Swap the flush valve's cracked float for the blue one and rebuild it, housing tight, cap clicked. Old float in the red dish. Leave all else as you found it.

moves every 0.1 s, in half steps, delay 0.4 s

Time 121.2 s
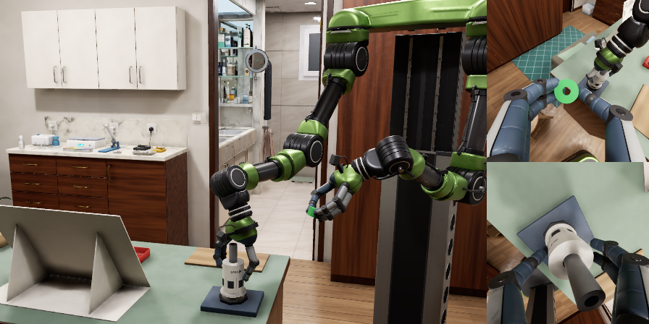C511 R494623531480597512418477552067t500457646i512542646m488541647e548553598 L545579516429562465456500590024t500520644i512480646m488480646e660573566

R504498505501348498500
R502496504501348498500
R500496503503346500500
R499498504503346500500
R499498504502346501500
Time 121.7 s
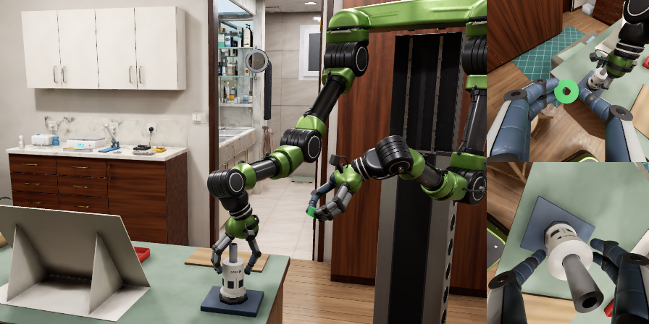C511 R494623532480597489413478457067t500457646i512542646m488541647e545549595 L545579516429562465456500590024t500520644i512480646m488480646e660573566

R499498504502346501500
R500498503502346501500
R499496502502346501500
R499498502502348501500
R498498499502348501500
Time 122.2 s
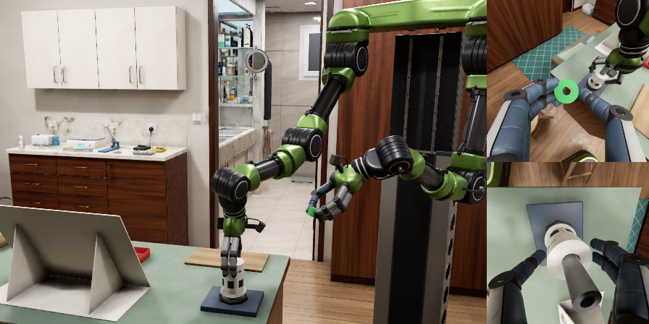C511 R493623532499598478491478403067t500457646i512542646m488541647e547548593 L545579516429562465456500590024t500520644i512480646m488480646e660573566

R498498499499348502500 Lt500476490
R500498497499348502500
R501498498499348502500
R501498498499350502500
R501498498498370503500
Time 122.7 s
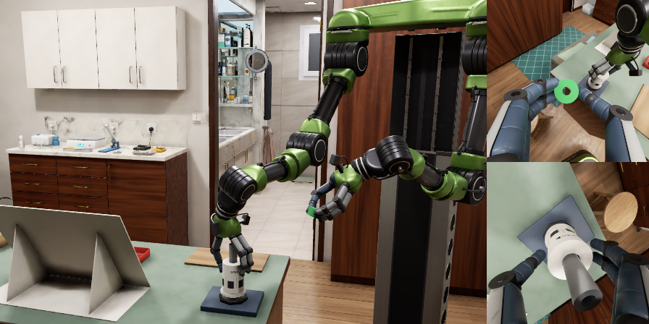C511 R493623531519598488578478442067t500457646i512542646m488541647e550552596 L545579516429562465456500590024t500520644i512480646m488480646e660573566

R498498499498398503500
R500498500498436503500
R500496500499466502500
hold
hold
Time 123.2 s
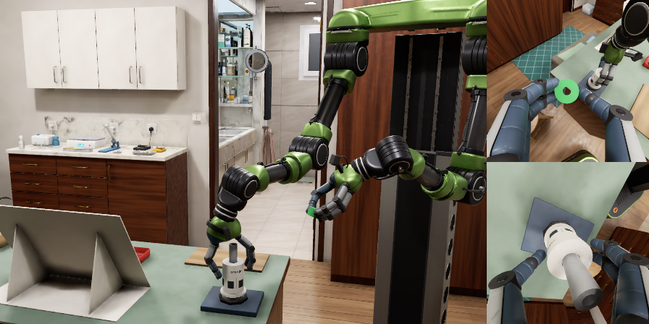C511 R493623531521597509591477535067t500457646i512542646m488541647e552556599 L545579516429562465456500590024t500521645i512480646m488480646e660573566

hold
hold
R503498502500504500500t500504500i500496500m500496500
R503498502500506500500t500505500i500495500m500495500
hold
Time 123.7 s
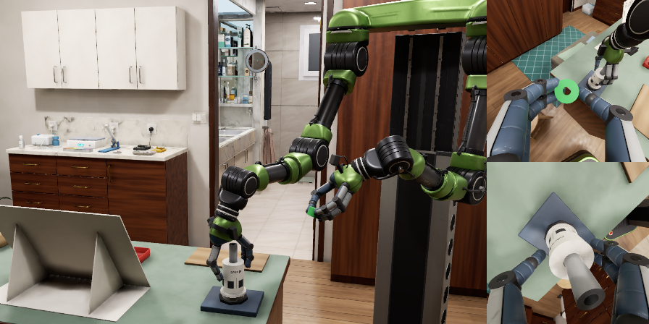C511 R493623531516598514578479559067t500457646i512542646m488541647e553557601 L545579516429562465456500590024t500521645i512480646m488480646e660573566

Rt500505500i500495500m500495500
Rt500505500i500495500m500495500
R502498501500506500500t500505500i500495500m500495500
R500498503500528500500t500500499i500499500m500495500
R500500503500556500500t500506499i500496500
R501500506500592500500t500518496i500487498m500487498
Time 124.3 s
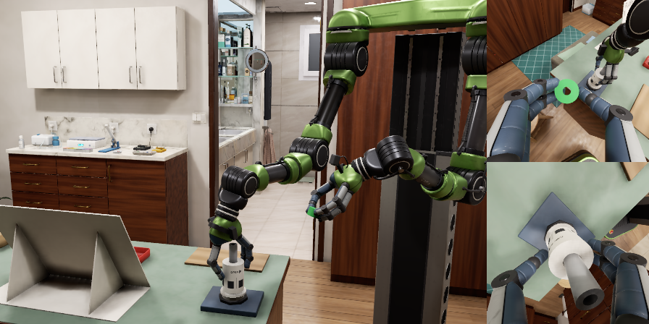C511 R493623531517598513579479557058t500462646i512537646m488537647e553557601 L545579516429562465456500590024t500521645i512480646m488480646e660573566

R501500506500618500500t500529491i500479495m500479495
R501498506502634501500t500532489i500477494m500477493
R502498507502642501500t500532489i500476494m500476493
R504498508502646501500
R505498506502646501500
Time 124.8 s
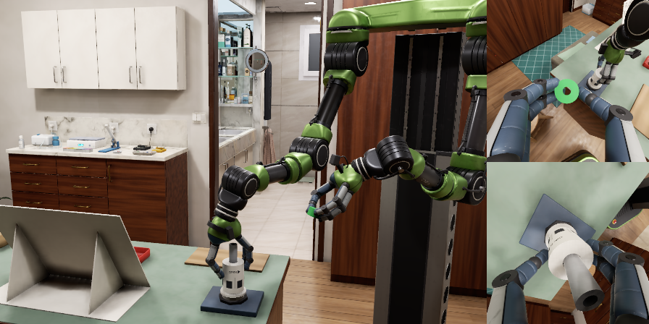C511 R493623531520598509590478537052t500464645i512534647m488533647e553556600 L545579516429562465456500590024t500521645i512480646m488480646e660573566

R505498506503646500500
R506498505503646500500
R508498503501646498500
R508498503501646498500
R509498502501646498500
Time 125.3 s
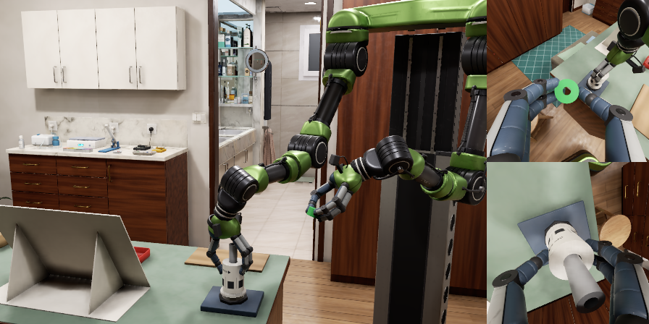C511 R493623532519598489584478450050t500466645i512533646m488532647e551554597 L545579516429562465456500590024t500521645i512480646m488480646e660573566

R509498502501646498500
R510498500501646498500
R508498499501646498500
R507498498500646497500
R508498496498646499500
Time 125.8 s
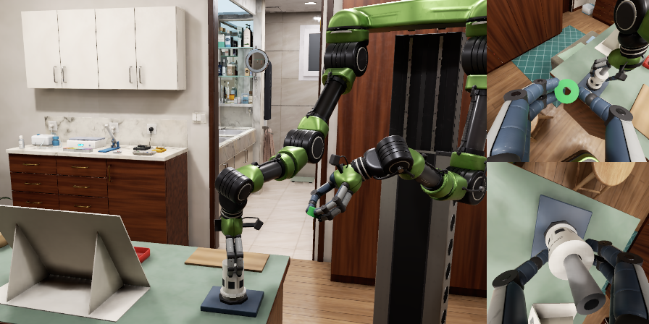C511 R493623532501598478506478403050t500466645i512533646m488532647e547549593 L545579516429562465456500590024t500521645i512480646m488480646e660573566

R506498495498646499500
R506498495498648499500
R504498495497648498500
R504498495497648498500
R502498494498646499500
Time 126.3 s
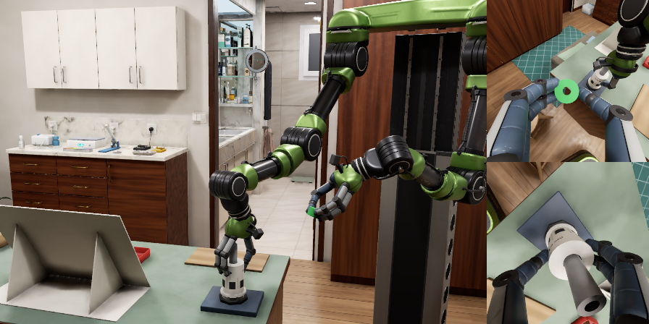C511 R494623532483598487423478440050t500466645i512533646m488532647e545548593 L545579516429562465456500590024t500521645i512480646m488480646e660573566

R501498496497646500500
R499498494497646500500
R498498496497646500500
R497498498499646502500
R497498498499642502500
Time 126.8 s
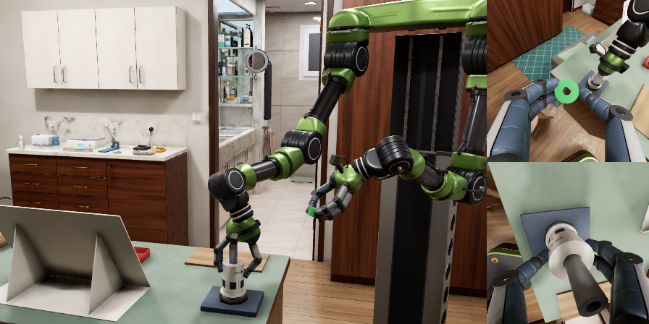C511 R494624531479598507407478531050t500466645i512533646m488533647e546551597 L545579516429562465456500590024t500521645i512480646m488480646e660573566

R498498499499624502500
R498498499499600502500
R500498500499576502500
R500498500499556502500
R500498500499544502500
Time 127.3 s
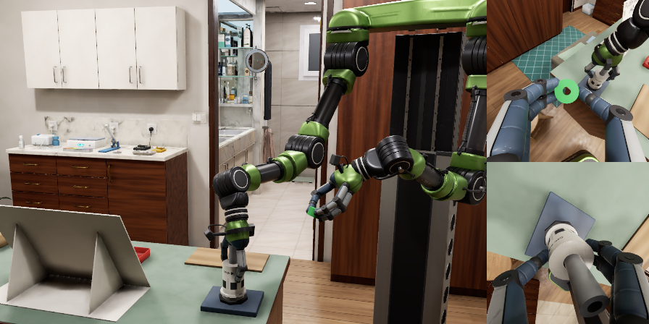C511 R494624531494598521473478594050t500466645i512533646m488533647e550555600 L545579516429562465456500590024t500521645i512480646m488480646e660573566

R500496500500534500500
hold
hold
R504498501t500530491i500475493m500474492
hold
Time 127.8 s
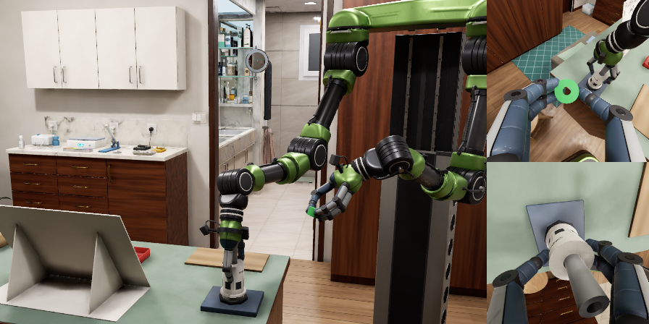C511 R493624531505598521524479595050t500466645i512533646m488533647e552557601 L545579516429562465456500590024t500521645i512480646m488480646e660573566

hold
R504496501t500523494i500481495m500480495
R504496501502510501500t500508499i500493499m500493499
Rt500499500i500501500m500501500
R504494501t500498500i500502500m500502500
R504492501t500497500i500503500m500503500
R504484501t500497500i500503500m500504500
R502454501t500492500i500508500m500507500
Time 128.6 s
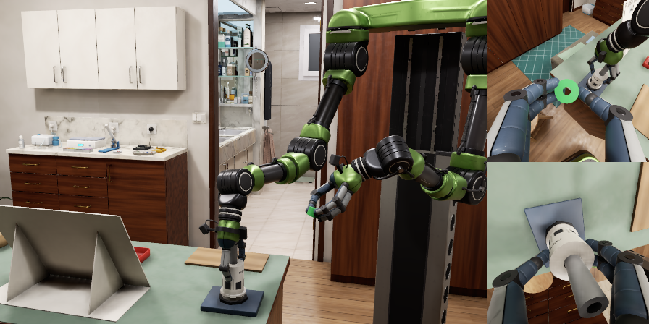C511 R493624531507598520530479593051t500466645i512534647m488534647e552557601 L545579516429562465456500590024t500521645i512480646m488480646e660573566

R500422503500498503500
R494400511495488509500i500505500
R489394521492478517500
R482402529489468521500t500500501
R479412534486462525500
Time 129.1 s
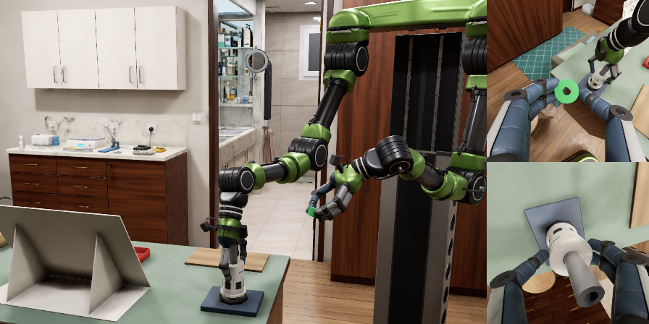C511 R494621531507598520533479592061t500461645i512539647m488539647e552557601 L545579516429562465456500590024t500521645i512480646m488480646e660573566

R478422536485460526500
R475426536485458529500
R475428536485458529500
R475428536485458529500
R475428536485458529500
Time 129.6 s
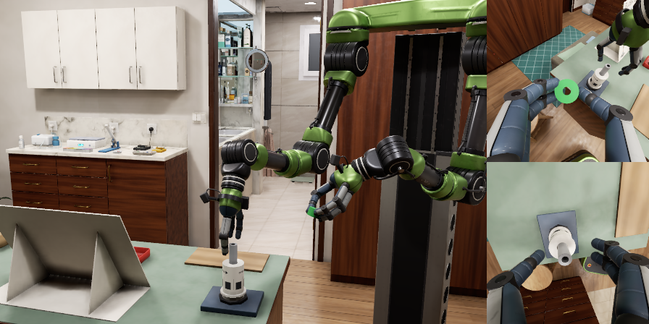C511 R491603534494599515522487597070t500456646i512543647m488543647e555561606 L545579516429562465456500590024t500521645i512480646m488480646e660573566

R475428536484458528500 L498500503
R475430536484458528500 L475508509501498496500
R474430538484460528500 L448518518504498488500
R474430538485460529500 L415530528506496482500
R472430536485460529500 L392536535508494476500
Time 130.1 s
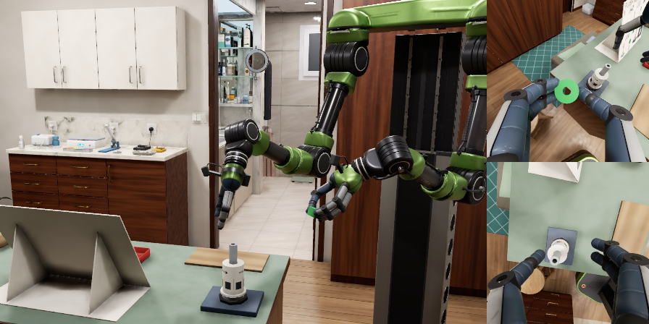C511 R485589540473596500495499600070t500456646i512543647m488543647e558565614 L545579516429562465456500590024t500521645i512480646m488480646e660573566

R472430536485458529500 L378542540508494473500
R472430536484458528500 L374542542508494473500
R475430536484458528500 L373544544508494473500
R475430536484458528500 L373544544508494473500
R475430536485458529500 L371544542509494472500
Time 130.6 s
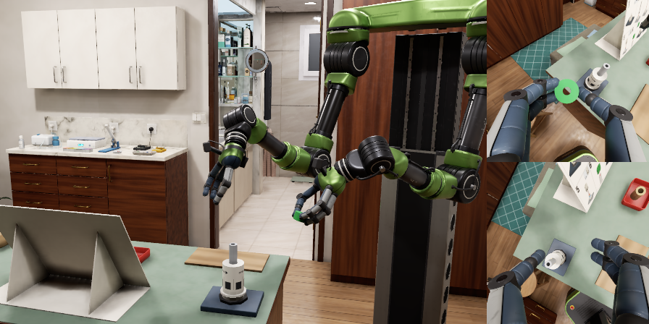C511 R479575547458589481468505595070t500456646i512543647m488543647e558567621 L535583519435568466454501589024t500521645i512480646m488480646e651571563

R473428535485458529500 L375544540509494472500
R473430535484460528500 L394544537508494476500
R474434533485462526500 L418540531506496482500
R480444530487468523500 L453528522
R487454523491474518500 L479514511
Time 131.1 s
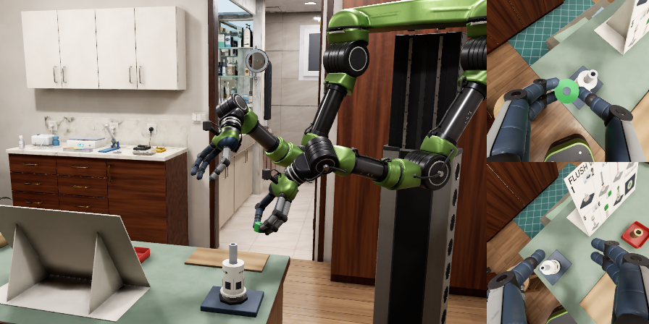C511 R473562553451577459442506581070t500456646i512543647m488543647e554567626 L510592527450580467451505587024t500521645i512480646m488480646e627559559

R495470514494484511500
R500484507
hold
hold
hold
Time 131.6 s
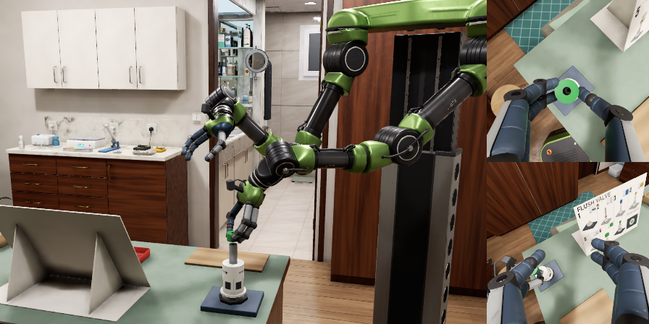C511 R468550559451564440423501564070t500456646i512543647m488543647e548565629 L494600533462587469450508586024t500521645i512480646m488480646e608543558

hold
hold
hold
hold
hold
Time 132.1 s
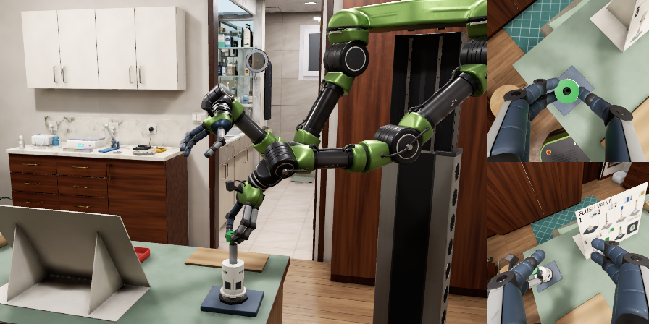C511 R468548560452562438421500561070t500456646i512543647m488543647e547564629 L494600533461587469450508586024t500521645i512480646m488480646e607542558

L506504499501498498500
L508510499503498500500
L508512499
L507512500
L506512499
L504512501
L503510500
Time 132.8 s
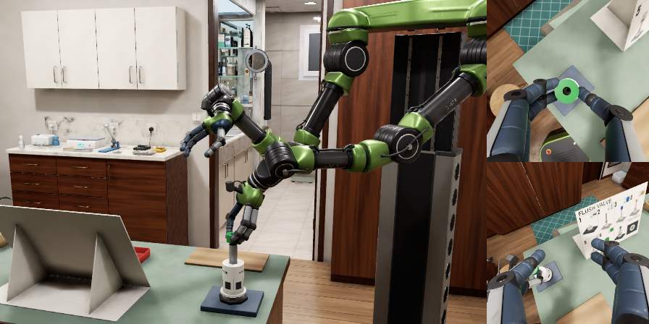C511 R468548560452562438421500561070t500456646i512543647m488543647e547564629 L494601533462587470449508586024t500521645i512480646m488480646e607542558

hold
hold
L504504501
hold
hold
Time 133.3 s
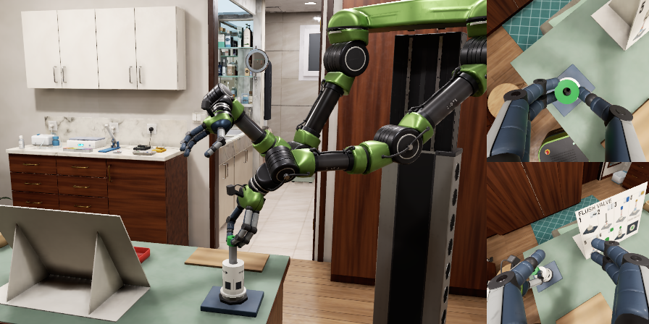C511 R468548560452562438421500561070t500456646i512543647m488543647e547564629 L494603533462587470449507586024t500521645i512480646m488480646e608542558

L504490501
L504478501
L504476501
hold
R504496501
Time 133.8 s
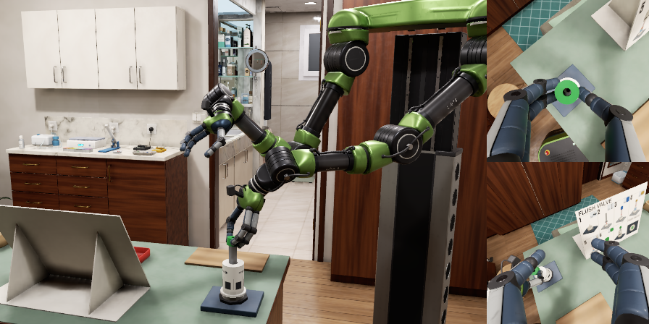C511 R468548560452562438421500561070t500456646i512543647m488543647e547564629 L494603533461587470449507586024t500521645i512480646m488480646e607542558

hold
L504496501
hold
hold
hold
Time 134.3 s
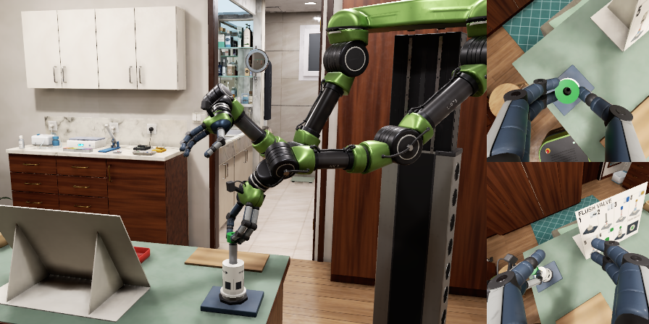C511 R467548560452562438421500561070t500456646i512543647m488543647e547564629 L494601533462588470449507586024t500521645i512480646m488480646e608543558

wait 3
L503504500503500500500
L503508500
L503512500
L503510500503500500500
L503512500
L503510500
L504508501
L504504501
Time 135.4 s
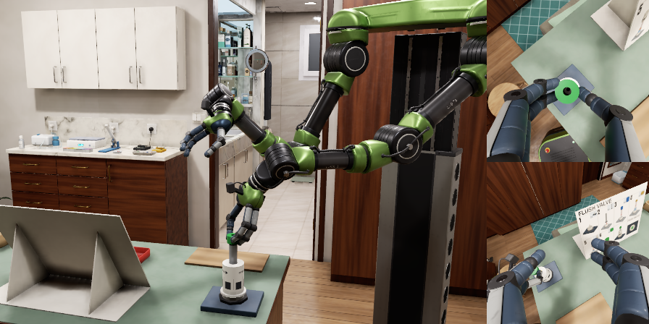C511 R468548560452562438421500561070t500456646i512543647m488543647e547564629 L494602533462588471449506586024t500521645i512480646m488480646e607542557

hold
hold
Lt500474489
hold
L504500501
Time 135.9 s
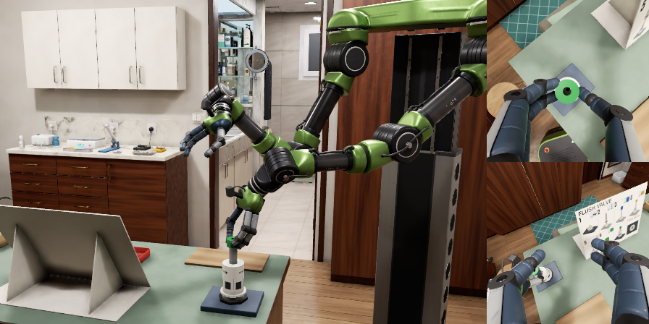C511 R468548560452562438421500561070t500456646i512543647m488543647e547564629 L494604532462588472449506586024t500521645i512480646m488480646e607541557

L504504501
L504510501
L504514501
L504514501
L503512500
L504514501
L504516501
L504516501
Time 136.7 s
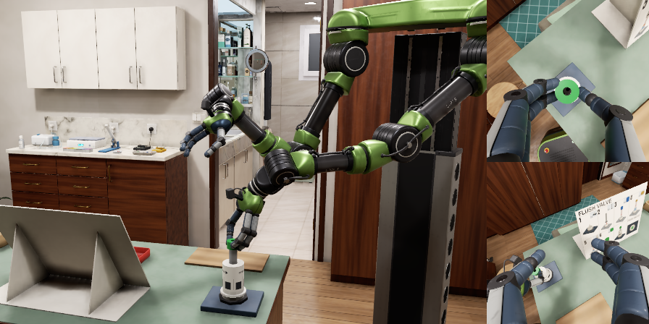C511 R468548560452562438421500561070t500456646i512543647m488543647e547564629 L494606532463588472449506586024t500521645i512480646m488480646e606541557

hold
hold
L506508502
L506500502
L506492502
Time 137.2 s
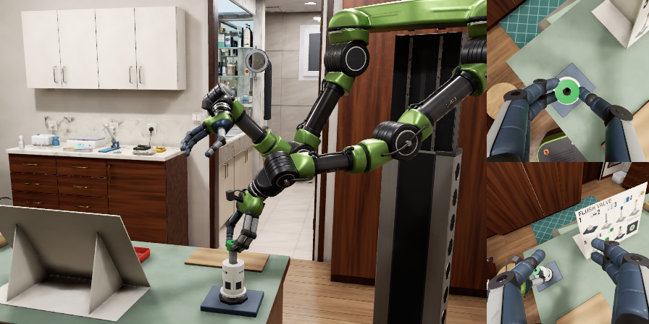C511 R468548560452562438421500561070t500456646i512543647m488543647e547564629 L494606532462588472449505586024t500521645i512480646m488480646e606540557

L504486501
L504478501
L504472501
hold
hold
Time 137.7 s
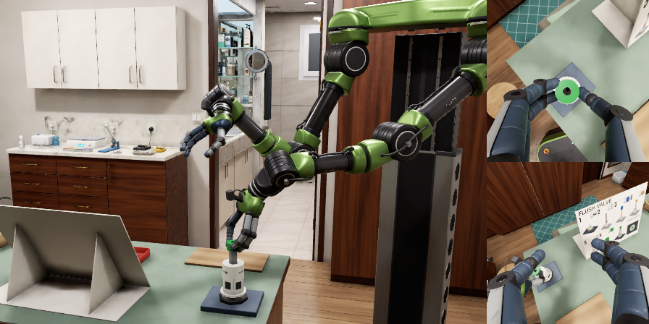C511 R467548560452562438421500561070t500456646i512543647m488543647e547564629 L494606533462588472449505586024t500521645i512480646m488480646e606540557

L504492501
L503494500
hold
hold
hold
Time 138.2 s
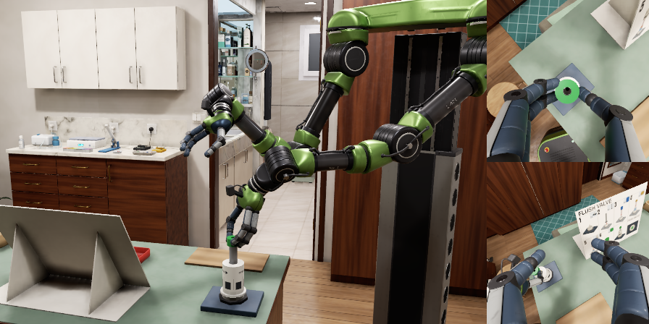C511 R468548560452562438421500561070t500456646i512543647m488543647e547564629 L494603533462588472449505586024t500521645i512480646m488480646e607542557

hold
Lt500474488i500522491
L504496501
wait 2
L504504501
L506512502
L506518502
L504518501
L504512501
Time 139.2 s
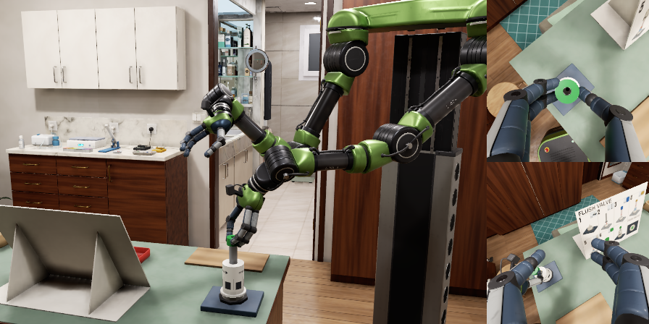C511 R467548560452562438421500561070t500456646i512543647m488543647e547564629 L494603532462588472449506586024t500521645i512480646m488480646e607541557

hold
hold
hold
hold
hold
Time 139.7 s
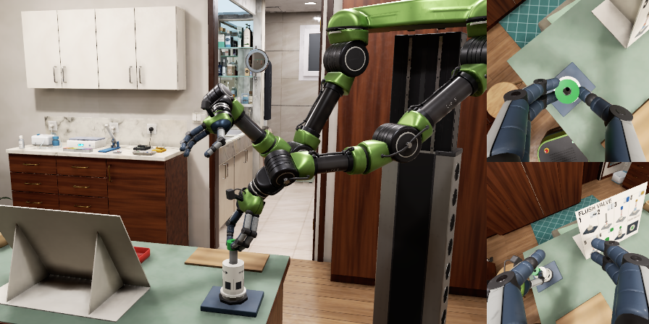C511 R468548560452562438421500561070t500456646i512543647m488543647e547564629 L494606533462588472449506586024t500521645i512480646m488480646e607541557

hold
L503500502
hold
hold
L504500501
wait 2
Lt500486496i500511497m500512496
L504498501t500501500i500501500m500501500
Lt500502500i500499500m500499500
Lt500503500i500498500m500498500
L506496502t500503500i500496500m500496500
L509488505t500507500i500492500m500492500
L520460513t500511500i500487500m500487500
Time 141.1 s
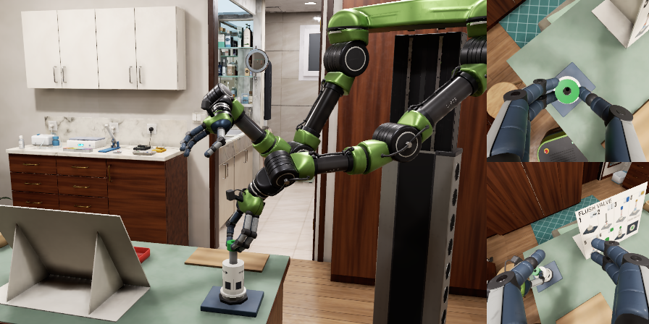C511 R468548560452562438421500561070t500456646i512543647m488543647e547564629 L494606533462588472449506586026t500523645i512479646m488479646e606541557

L534430524498500503500t500509500i500490500m500490500
L554412534495502514500i500494500m500494500
L574410542489502527500
L589418546486504537500
L593424546484504543500
L587434542483504542500
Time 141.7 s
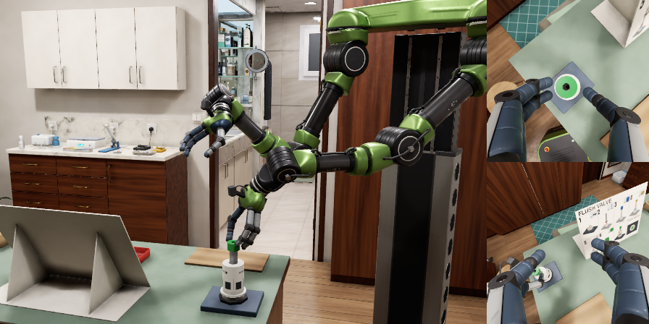C511 R467548560452562438421500561070t500456646i512543647m488543647e547564629 L496602534462588472449506586048t500533645i512468646m488468646e610545558

L573446536485504536500
L550464523489504524500
L527478514493502515500
hold
hold
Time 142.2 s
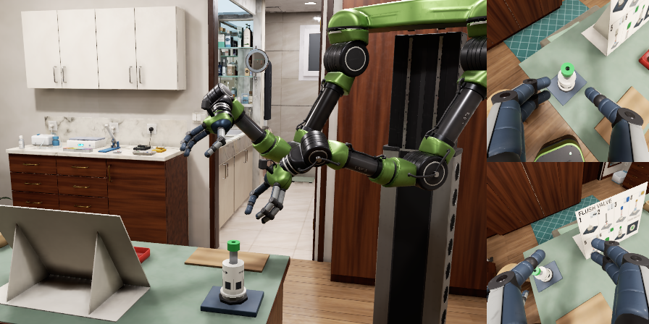C511 R468548560452562438421500561070t500456646i512543647m488543647e547564629 L510586542443575466450501587052t500535645i512466646m488466646e633564566

hold
hold
hold
hold
hold
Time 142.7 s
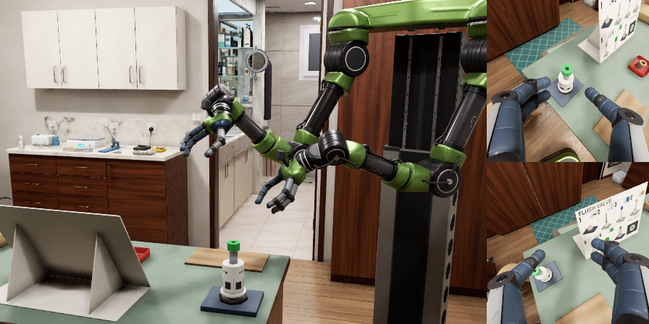C511 R467548560452562438421500561070t500456646i512543647m488543647e547564629 L516581545435567464451500587052t500535645i512466646m488466646e642569569

hold
hold
hold
hold
hold
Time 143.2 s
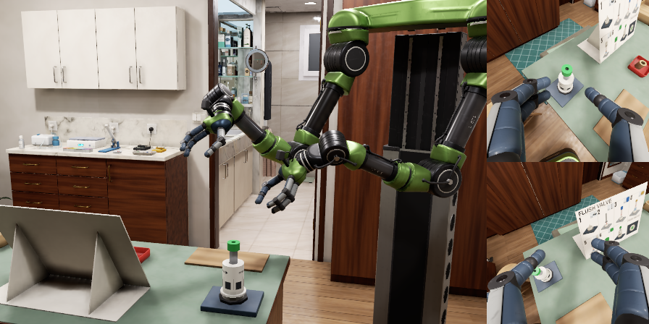C511 R468548560452562438421500561070t500456646i512543647m488543647e547564629 L516581545435567464451500587052t500535645i512466646m488466646e642569569

hold
hold
hold
hold
hold
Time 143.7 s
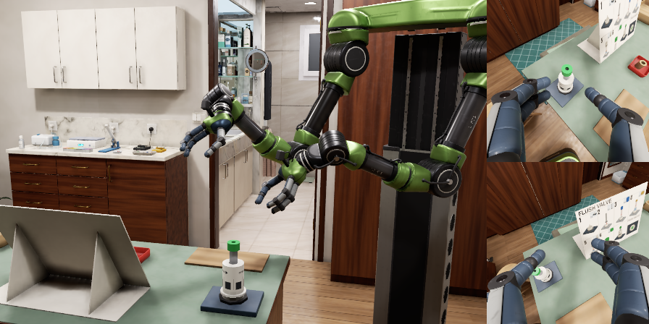C511 R468548560452562438421500561070t500456646i512543647m488543647e547564629 L516582545435567464451500587052t500535645i512466646m488466646e642569569

done
